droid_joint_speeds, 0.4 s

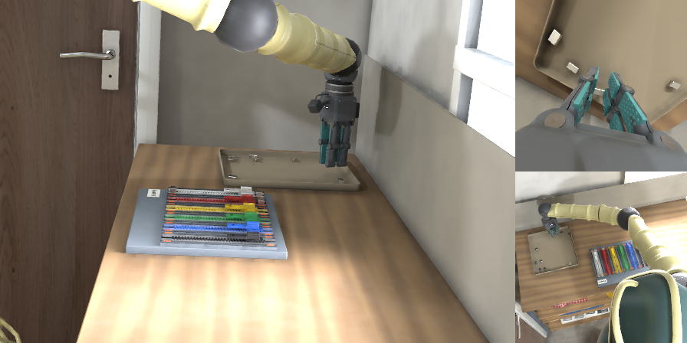R joints 64 32 102 63 71 78 44, 912 -263 49, 0 0 -100, 24 97 0, 19. Torso joints 831. Base. Camera -390 -1676 509, 59 77 -26, 80 -59 6

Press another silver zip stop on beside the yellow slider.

[-0.01, 0.43, -0.06, 0.64, 0.05, 0.03, -1.17, 1.00, 0.002, 0.000, 0.000, 0.000]
